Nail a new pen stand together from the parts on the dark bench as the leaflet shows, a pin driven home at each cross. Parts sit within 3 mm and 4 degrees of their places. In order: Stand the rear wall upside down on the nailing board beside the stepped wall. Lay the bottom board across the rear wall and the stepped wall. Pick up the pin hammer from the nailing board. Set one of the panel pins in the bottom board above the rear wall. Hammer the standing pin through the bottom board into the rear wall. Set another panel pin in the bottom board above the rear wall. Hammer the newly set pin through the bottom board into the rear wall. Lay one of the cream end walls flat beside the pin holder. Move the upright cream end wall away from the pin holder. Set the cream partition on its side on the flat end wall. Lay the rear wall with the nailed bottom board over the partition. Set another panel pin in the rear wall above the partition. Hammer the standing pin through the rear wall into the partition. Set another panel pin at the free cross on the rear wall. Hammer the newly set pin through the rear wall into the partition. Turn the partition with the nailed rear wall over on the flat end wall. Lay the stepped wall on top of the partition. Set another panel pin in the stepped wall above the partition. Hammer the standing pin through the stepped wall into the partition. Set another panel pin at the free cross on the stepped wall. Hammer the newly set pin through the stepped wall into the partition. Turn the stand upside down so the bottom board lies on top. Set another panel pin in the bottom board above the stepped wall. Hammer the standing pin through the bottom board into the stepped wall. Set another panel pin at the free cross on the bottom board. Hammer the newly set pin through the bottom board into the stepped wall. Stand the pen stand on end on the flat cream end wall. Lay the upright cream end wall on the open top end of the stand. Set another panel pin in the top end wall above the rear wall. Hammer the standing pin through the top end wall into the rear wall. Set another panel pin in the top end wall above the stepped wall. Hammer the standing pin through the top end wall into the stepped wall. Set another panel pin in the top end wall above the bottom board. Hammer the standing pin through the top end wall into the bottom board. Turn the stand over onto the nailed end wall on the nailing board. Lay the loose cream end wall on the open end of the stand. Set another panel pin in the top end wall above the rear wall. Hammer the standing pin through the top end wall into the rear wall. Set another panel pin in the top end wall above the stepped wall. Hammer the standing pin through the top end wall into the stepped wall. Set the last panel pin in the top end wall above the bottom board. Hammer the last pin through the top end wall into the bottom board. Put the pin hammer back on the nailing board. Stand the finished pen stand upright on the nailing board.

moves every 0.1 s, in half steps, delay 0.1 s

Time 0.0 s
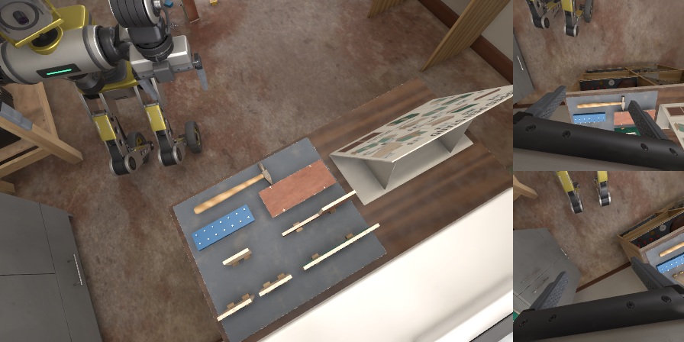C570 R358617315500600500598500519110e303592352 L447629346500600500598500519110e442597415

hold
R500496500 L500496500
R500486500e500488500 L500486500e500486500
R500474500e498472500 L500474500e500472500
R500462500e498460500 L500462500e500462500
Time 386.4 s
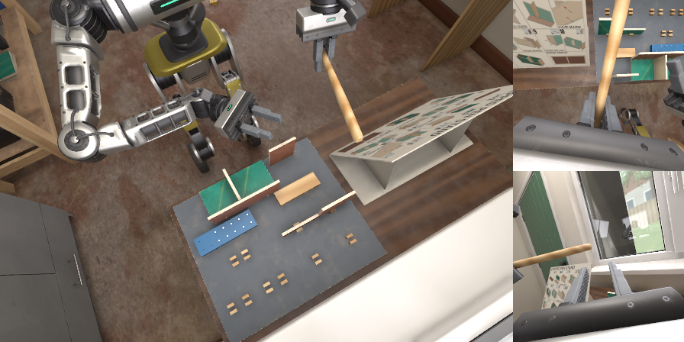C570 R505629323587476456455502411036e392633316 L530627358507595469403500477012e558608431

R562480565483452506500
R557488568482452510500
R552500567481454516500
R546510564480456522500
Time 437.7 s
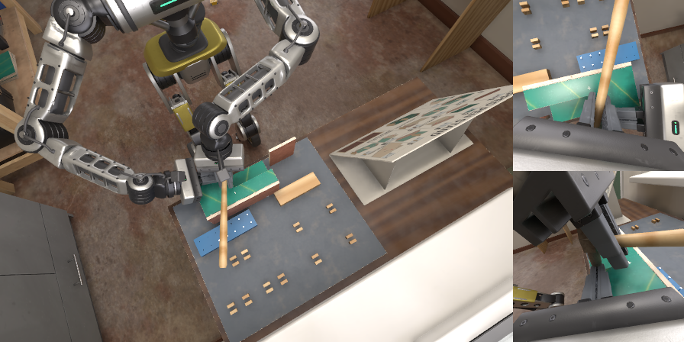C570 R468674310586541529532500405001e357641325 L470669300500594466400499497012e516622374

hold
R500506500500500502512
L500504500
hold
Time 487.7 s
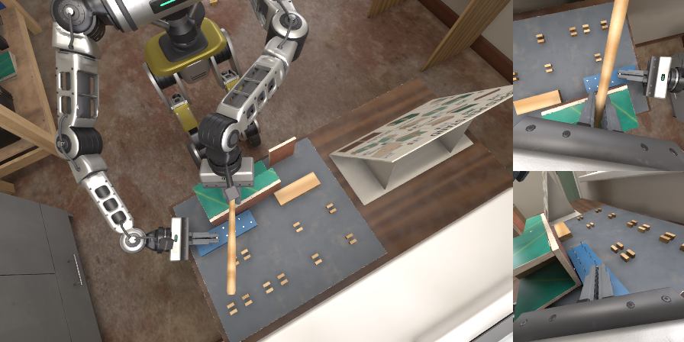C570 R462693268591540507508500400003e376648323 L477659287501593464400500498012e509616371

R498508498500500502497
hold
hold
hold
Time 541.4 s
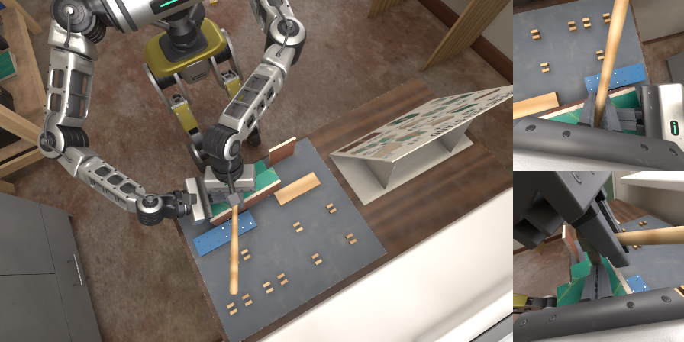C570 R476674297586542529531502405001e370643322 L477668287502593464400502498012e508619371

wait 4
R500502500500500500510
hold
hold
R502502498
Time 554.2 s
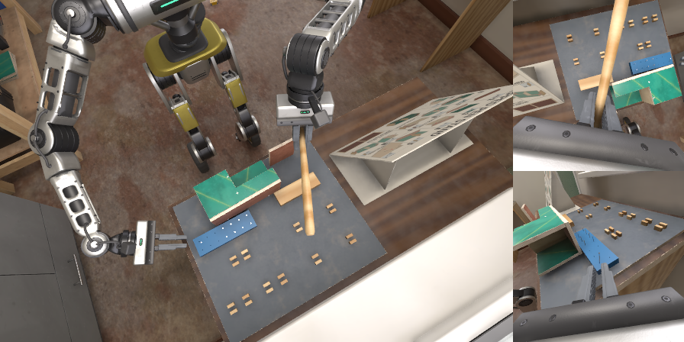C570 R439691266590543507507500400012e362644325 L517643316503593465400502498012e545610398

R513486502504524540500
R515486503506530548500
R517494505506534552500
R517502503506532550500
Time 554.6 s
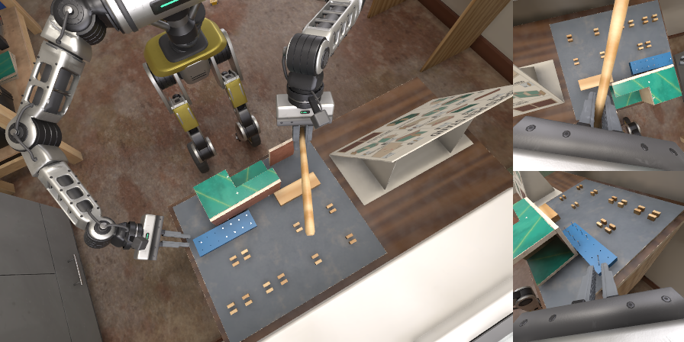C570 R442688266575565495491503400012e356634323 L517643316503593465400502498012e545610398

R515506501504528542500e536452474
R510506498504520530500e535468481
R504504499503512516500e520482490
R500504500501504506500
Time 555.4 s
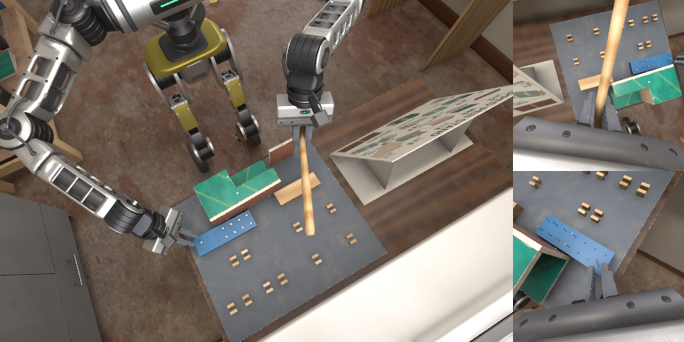C570 R445690267548586485469500405012e363623318 L517643316503593465400502498012e545610398

R516526497
R512518498
R506510499500500498500
hold
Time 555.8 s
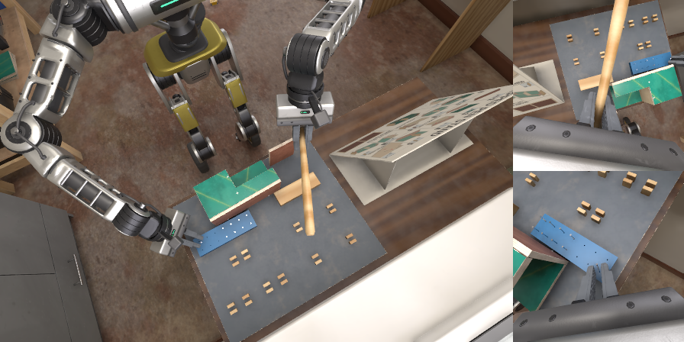C570 R448694266549586485470500405012e367626317 L517643316503593465400502498012e545610398

hold
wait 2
R500500500500500500488
R500500498
hold
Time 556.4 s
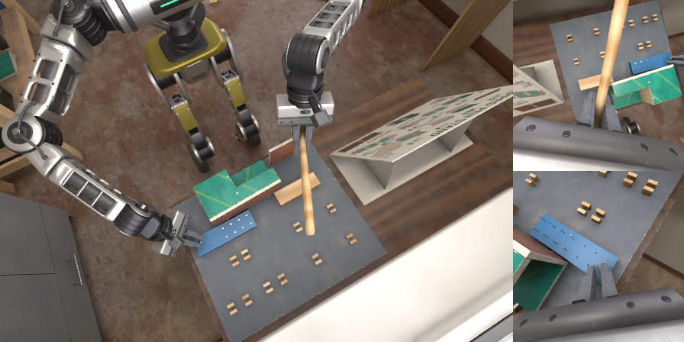C570 R448694266550585485470500405001e367626317 L517643316503593465400502498012e545610398

hold
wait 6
R502496500
R506490499500500498500
R506486499498494490500
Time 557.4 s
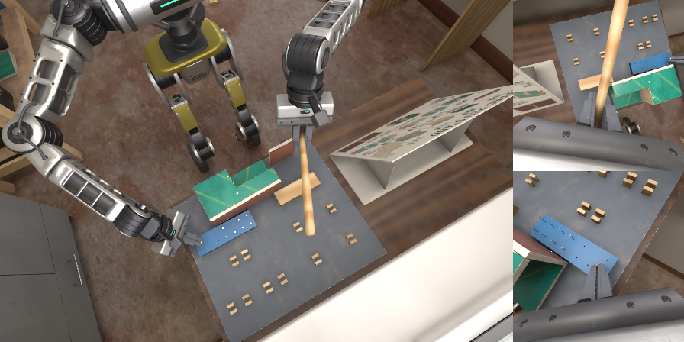C570 R448694266550585485470500405001e367626317 L517643316503593465400502498012e545610398

R502488502498486478500
R493492506498478468500
R489490506496472458500
R491492506494470452500
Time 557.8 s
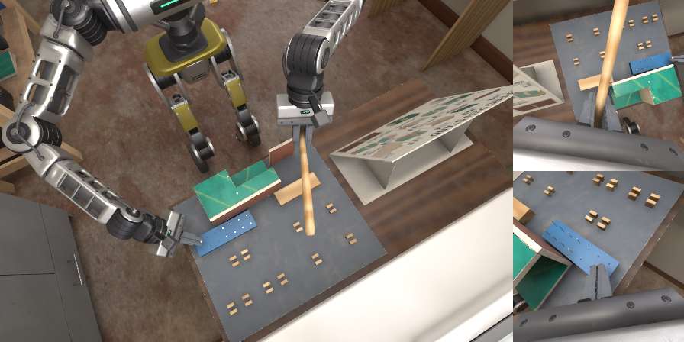C570 R449692266562577489480503402001e363630319 L517643316503593465400502498012e545610398

R491502506494470450500
R493506506493472455500
R495506505495478464500
R499502504498486478500
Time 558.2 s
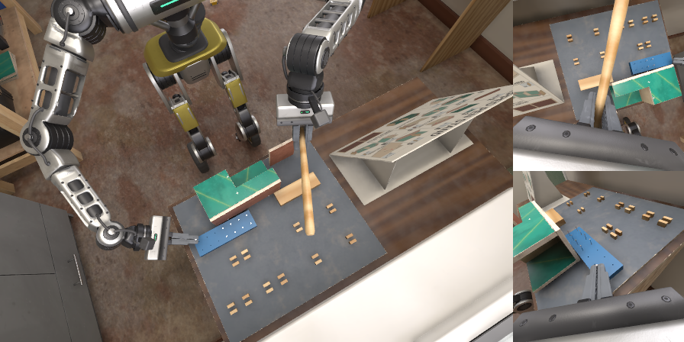C570 R446692267586552502501502400001e362642324 L517643315503593465400502498012e545610398

R500502502498494490500
hold
hold
R500500502
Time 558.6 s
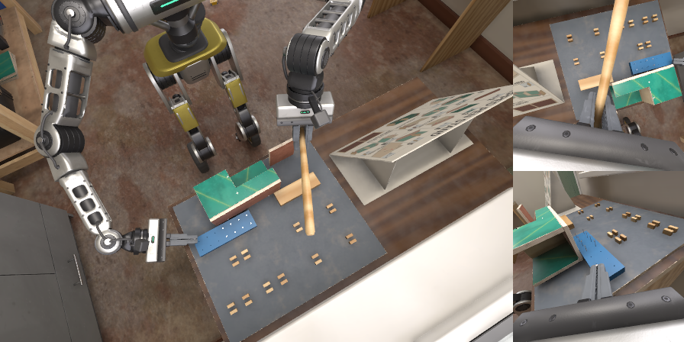C570 R446692267590542507508500400001e365645324 L517643316503593465400502498012e545610398

hold
hold
R500504500
R500508500
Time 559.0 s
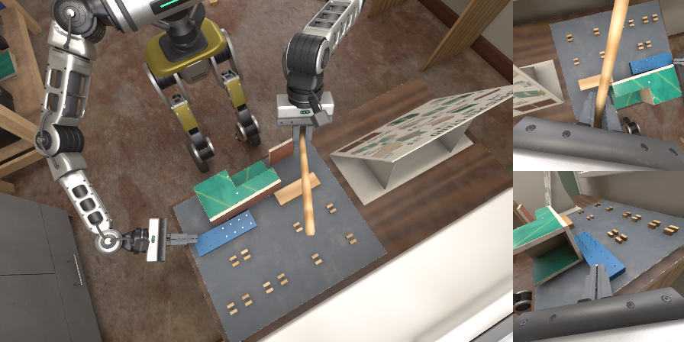C570 R446692268590543507508500400001e365645324 L517643316503593465400502498012e545610398

R500512500
R500514500
hold
hold
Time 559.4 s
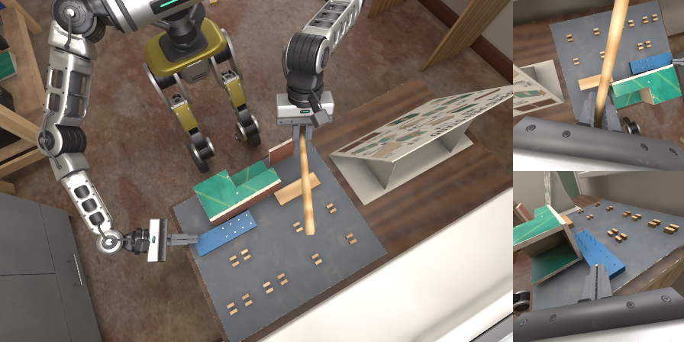C570 R446693268591542507508500400001e366646324 L517642316503593464400502498012e545610398

hold
R500516500
R500520500
R500524500
R500528500
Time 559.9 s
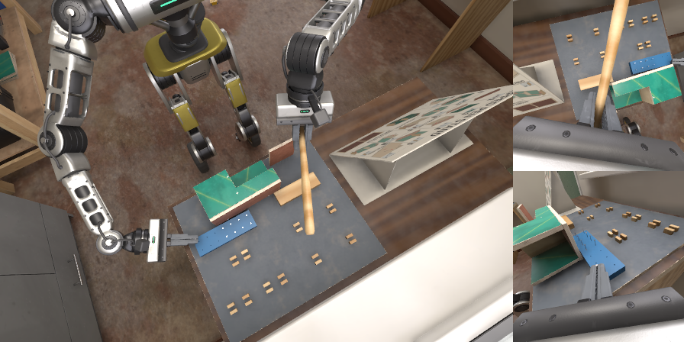C570 R446693268591541507508500400001e367646324 L517642316503593464400502498012e545610398

hold
hold
hold
R498508502 L485506487
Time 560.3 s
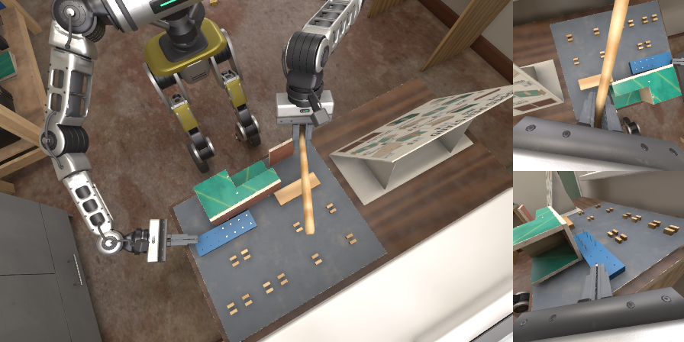C570 R446693268591540507508500400001e367647324 L517642316503593464400502498012e545610398

R498486502 L466514474
R500458502501498504500 L445522460
R500430500500496502500 L431524453
R501414504500492502500 L424526448
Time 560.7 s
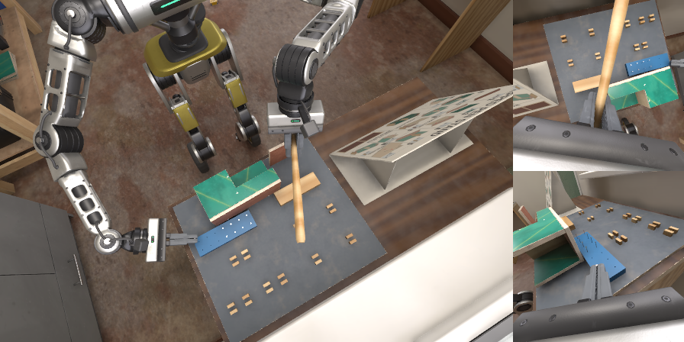C570 R446689268590542508508500400001e364645324 L511645311503594465400502498012e541611393

R506408511500490500500 L422528446
R525424532500486500500 L422528446
R542450555500484500500 L422528446
R552478567500484500500 L424528448
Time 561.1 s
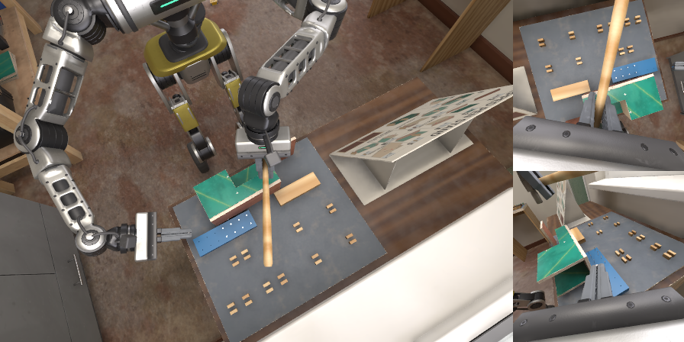C570 R448672271589543514515500401001e360637322 L495652299503594465400502498012e528613381

R555498569500486500500 L429528451
R555508569500486498500 L445520462
R554508565500488498500 L464512475
R544508554500490500500e513502495 L483506487
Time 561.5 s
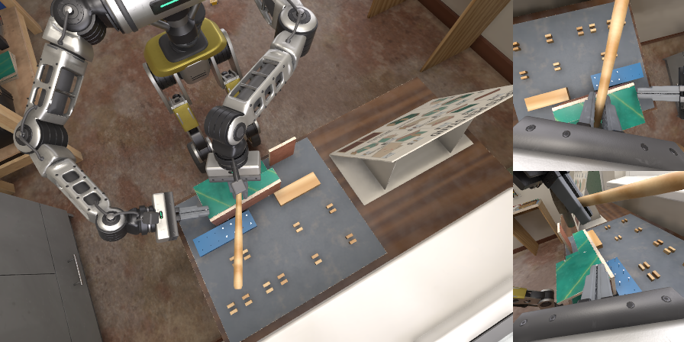C570 R460670285587543524526500403001e361638322 L480657289503594465400502498012e513614372

R533504540500492500500
R517502521 L500498500
hold
hold
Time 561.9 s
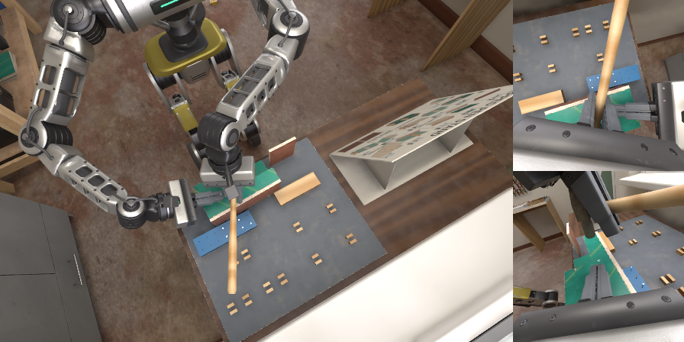C570 R467671294586543529531500405001e363638322 L478658288503593465400502498012e510614371

hold
hold
R513500503
R528502509
R539502512
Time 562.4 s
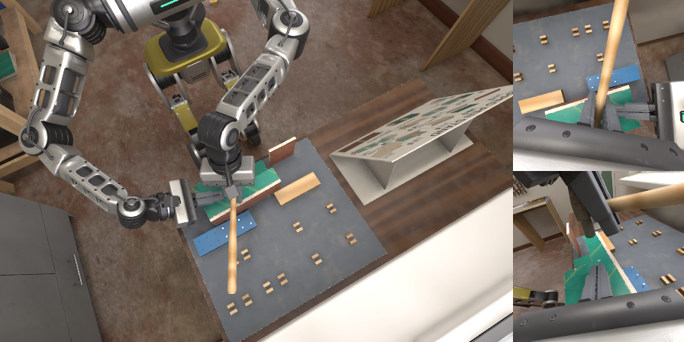C570 R468671294586542528531500405001e363638322 L478658288503593465400502498012e510614371

R539504510
R530506508
R520508508502500502500
R509506504
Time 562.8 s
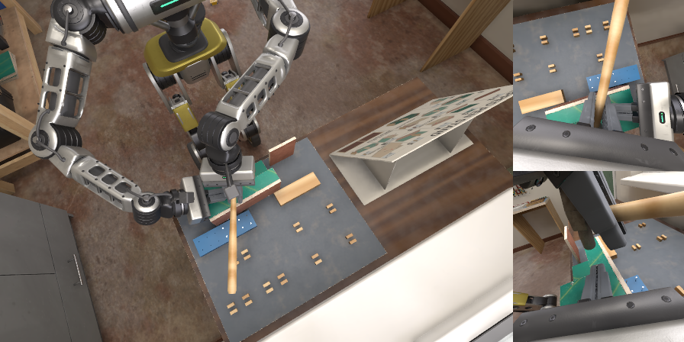C570 R476672297586542529531500405001e369640320 L478658288503593465400502498012e510614371

R504504501
R500506500
R500510500
R500508500
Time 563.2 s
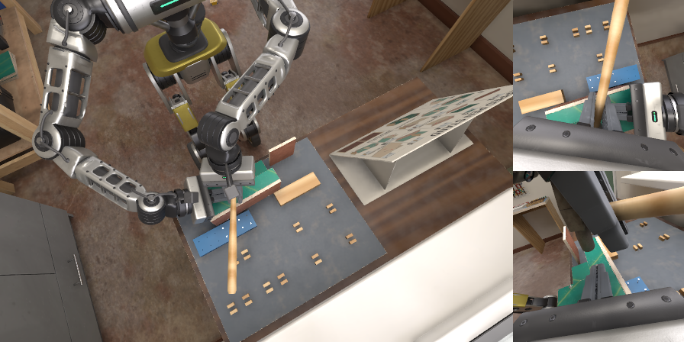C570 R477673297586543529532501405001e370640320 L478658288503593465400502498012e510614371

hold
hold
L506568499
L510614498
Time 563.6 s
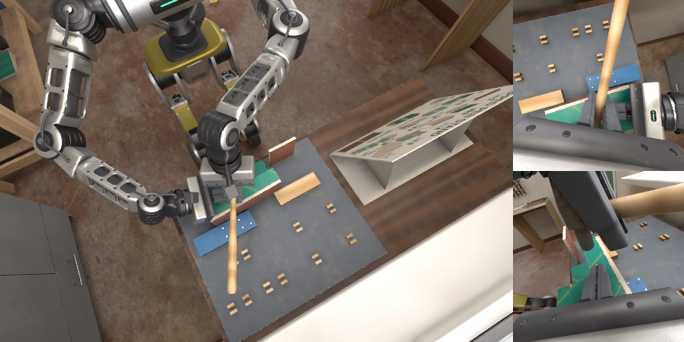C570 R477673297586542529532501405001e370641321 L478659288503593464400502498012e510614371

L504534499500498502500
R499502504500498500500 L496446503
R498506498 L499496496
L506572499
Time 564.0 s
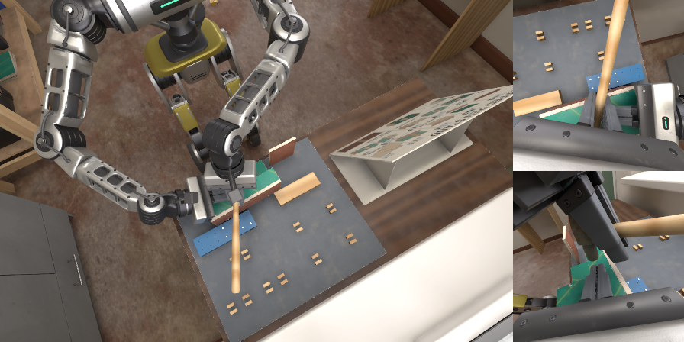C570 R477673297586542529532501405001e370641321 L478662287503593464400502497012e510617371

L504524499
L498440502
L495444497
L498492502
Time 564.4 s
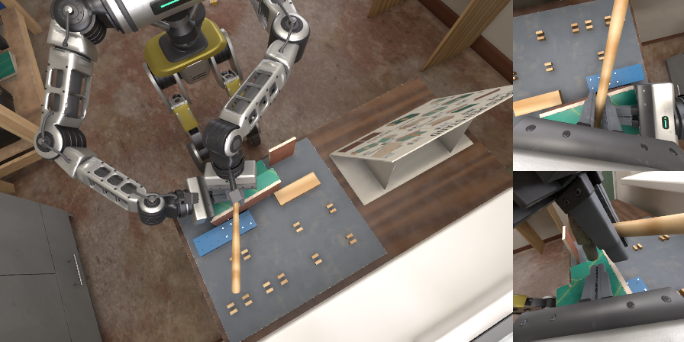C570 R477673297586542529532501405001e370641321 L478661287503593464400502497012e510617371

L502536500
L504538497
L500528500
L498520500
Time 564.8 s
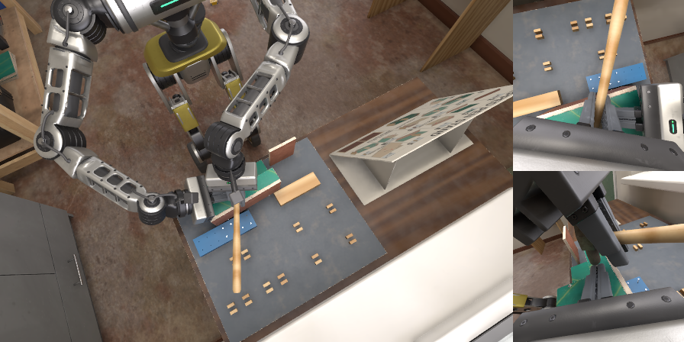C570 R477673297586542529532501405001e370641321 L478667288502594465400502497012e510618371

L500510500
hold
R500504500
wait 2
L498486500
L496464501500500500500
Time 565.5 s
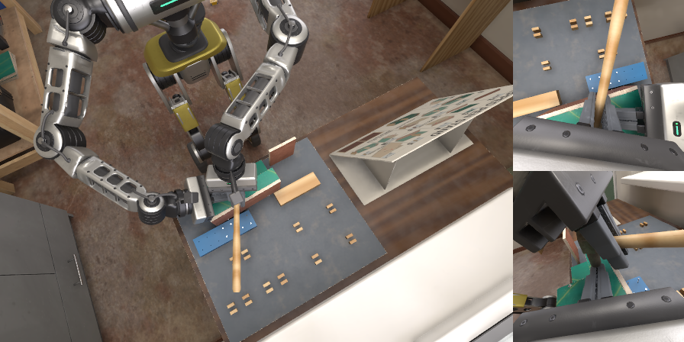C570 R477674297586542529532501405001e370641321 L478668288502594465400502497012e510619371

L496448501500502500500
L496452503
L498470502
hold
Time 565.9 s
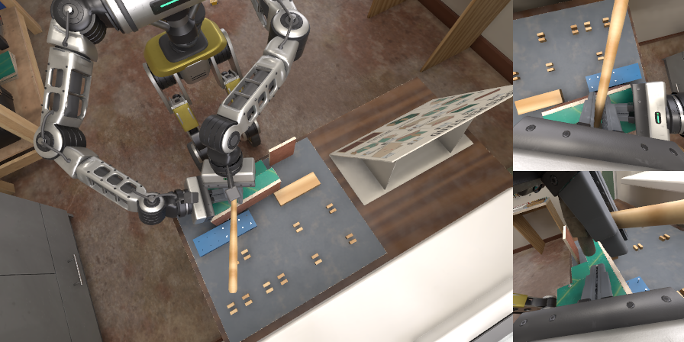C570 R477673297586542529532501405001e370641321 L478660288502594465400502498012e510615371

hold
hold
hold
R498504500500500502510
R498504500500500502507
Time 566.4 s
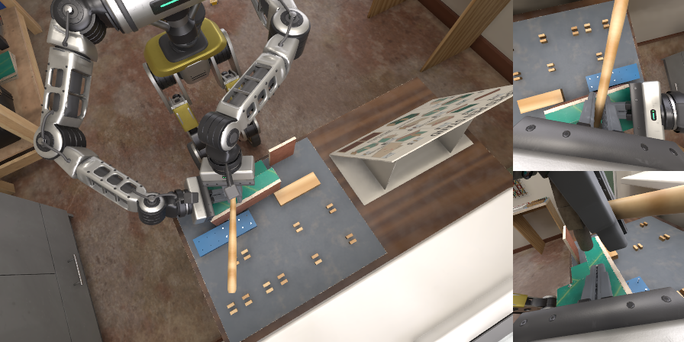C570 R477674297586542529532501405005e370641321 L477659288502594465400502498012e510614371

hold
hold
hold
hold
